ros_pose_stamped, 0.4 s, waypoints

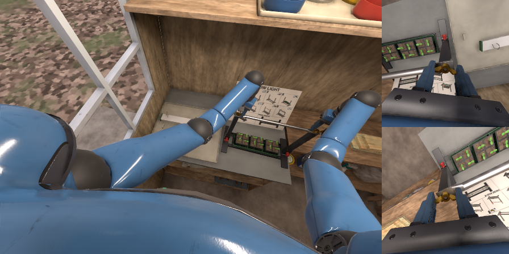R 613 -500 325, 0 0 -100, 30 95 0, 41. L 615 -101 324, 0 0 -100, 36 93 0, 42. Base. Camera 95 18 952, 49 14 -86, 27 -96 0
right_pose: {position: {x: 0.6134, y: -0.4997, z: 0.3246}, orientation: {x: 0.153, y: 0.988, z: 0.000, w: 0.002}}
right_gripper: {position: 0.0411}
left_pose: {position: {x: 0.6147, y: -0.1015, z: 0.3236}, orientation: {x: 0.181, y: 0.983, z: 0.001, w: 0.000}}
left_gripper: {position: 0.0415}
base: {forward: 0.0000, left: 0.0000, turn_left: 0.000}

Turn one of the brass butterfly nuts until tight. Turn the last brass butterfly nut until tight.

right_pose: {position: {x: 0.6134, y: -0.5001, z: 0.3241}, orientation: {x: 0.249, y: 0.969, z: 0.000, w: 0.002}}
right_gripper: {position: 0.0313}
left_pose: {position: {x: 0.6150, y: -0.1017, z: 0.3240}, orientation: {x: 0.277, y: 0.961, z: 0.001, w: 0.000}}
left_gripper: {position: 0.0313}
